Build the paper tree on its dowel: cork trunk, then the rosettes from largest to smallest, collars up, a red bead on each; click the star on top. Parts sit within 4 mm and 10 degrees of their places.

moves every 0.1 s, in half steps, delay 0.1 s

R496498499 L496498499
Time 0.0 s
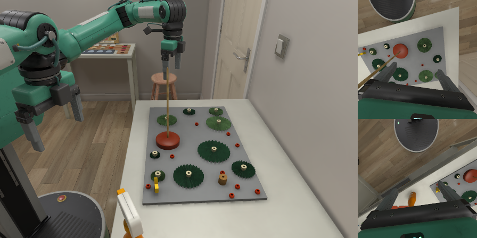C533 R435578355500600500532500595110e402535268 L495582457499600501533500594110e440540531

R498498500
R502500499503500497500
R510500500504500493500
R518500502507500489500
R526500504508500485500
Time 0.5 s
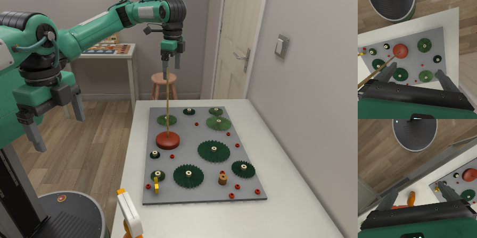C533 R437578355503600502532497595110e401536268 L494582457499600501533500594110e440540531

R532500503511502480500
R542498504514500475500
R549496503515498471500
R557490503516498467500e486516482
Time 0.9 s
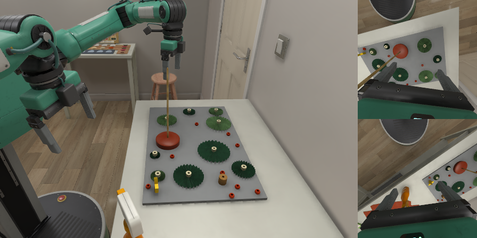C533 R444579356516598509532486594110e400539266 L494582457499600501533500594110e440540531

R561482504517498463500
R566474501516498457500
R568468497517496453500
R567458495516492450500
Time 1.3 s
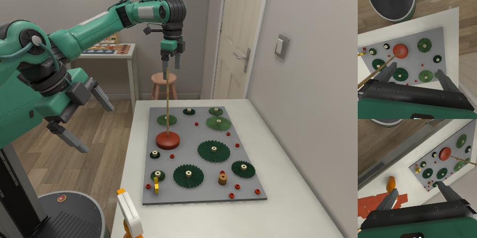C533 R458575357543588521523467591110e397543261 L494582457499600501533500594110e440540531

R565446493515490444500e473530473
R558436489512490439500e469528472
R548428487508488438500e471532475
R539420484505484435500e466534471
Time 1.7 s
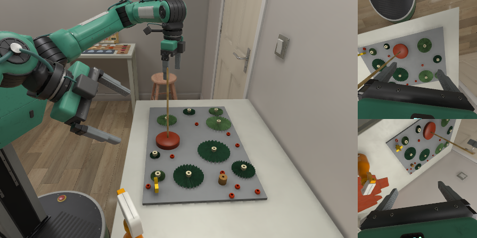C533 R473564356571561534500452588110e391549256 L495582457499600501533500594110e440540531

R524416485501482433500e463532473
R508412485496480429500e461536473
R489416487490478430500e461540474
R472422489485478431500e458536476
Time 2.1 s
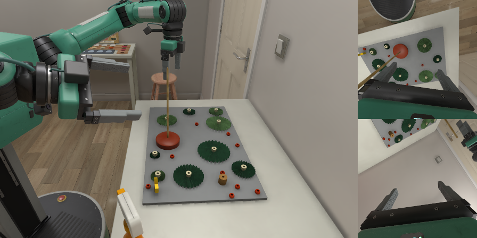C533 R479546353587520545465460585110e384556250 L494582457499600501533500594110e440540531

R454434495479476430500e456534477
R438448500471476430500e454530479
R429466504462476432500e452530479 L498498500
R422486509456478432500e455530483
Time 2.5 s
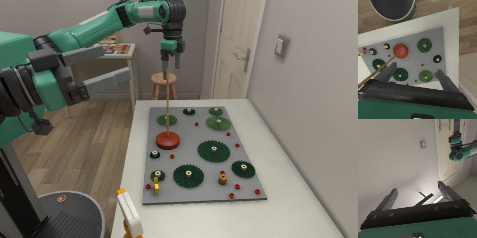C533 R468531352576482563437507578110e371564244 L494582457499600501533500594110e440540531

R422504511451480435500
R424522511445482438500
R428536508438486438500e456514488 Le502498499
R437550504437490442500e459510491 Le502498499
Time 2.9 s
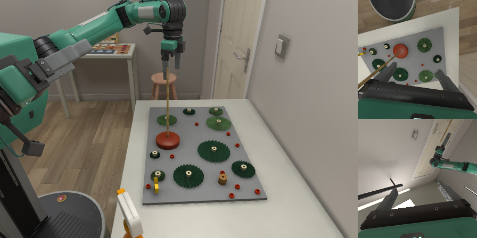C533 R452534354555479581445564554110e360568241 L495582457499600501533500594110e440540531

R445562500433492445500e459508491 Le502498499
R457568492432494447500e461504493
R469572483432496449500e463504493
R477576474431498453500e464502496
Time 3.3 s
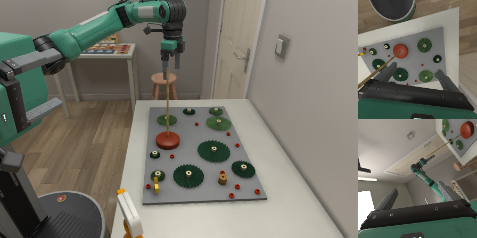C533 R441548353546502589478597509110e351568239 L494582457499600501533500594110e440540531

R484576463432500458500e466500498
R490574455431500461500e467502499
R496570448434502466500e469502499
R501562441437502471500e473502500
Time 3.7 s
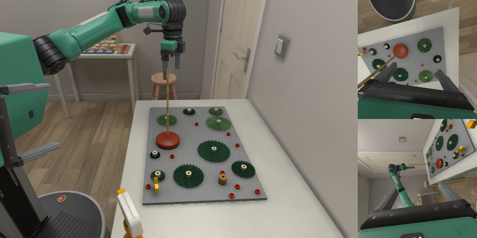C533 R439565344551532580509591459110e343569238 L494582457499600501533500594110e440540531

R505558433438504473500
R506550430442506476500
R506540430443506479500
R506532430446506483500
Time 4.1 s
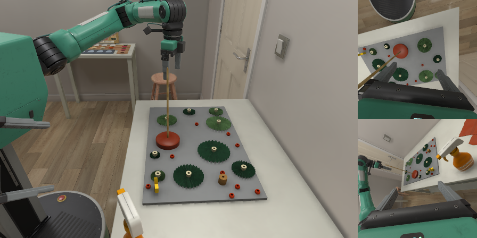C533 R440577331560551562522564426110e337569238 L495582457499600501533500594110e440540531

R504526431452506487500
R503518433458508488500
R502512439461508489500
R500508445465508492500e489506502 Le502500499
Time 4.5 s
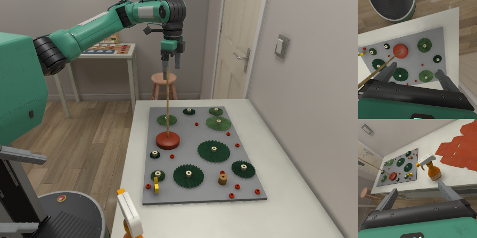C533 R442583314570562535523527406110e331567239 L495582457499600501533500594110e440540531

R500504455471506493500
R498504463477506495500
R497502469481504495500
R497498477486504497500
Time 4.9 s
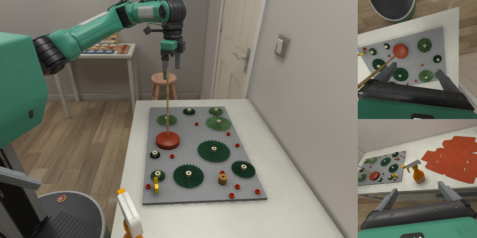C533 R442584304574564519519506402110e328568239 L495582457499600501533500594110e440541531

R499498485492502498500
R499498494
hold
hold
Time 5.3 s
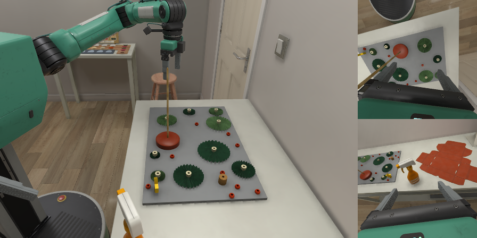C533 R442584301575564514519500402110e328568239 L495582457499600501533500594110e440541531

hold
hold
R496498501
R495498503
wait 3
